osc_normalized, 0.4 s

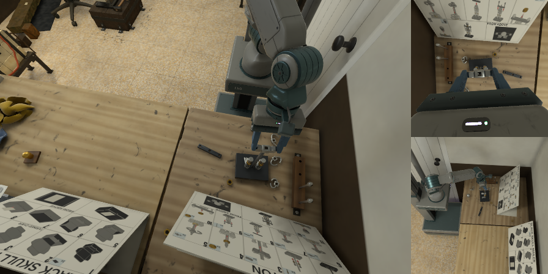R 539 35 1042, 34 4 -94, 10 -100 -1, 58. Base. Camera 760 -78 1526, -40 -11 -91, -21 98 -2

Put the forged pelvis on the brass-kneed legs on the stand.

[0.000, -0.001, -0.053, 0.000, 0.000, 0.000, 0.13, 0.000, 0.000, 0.000]
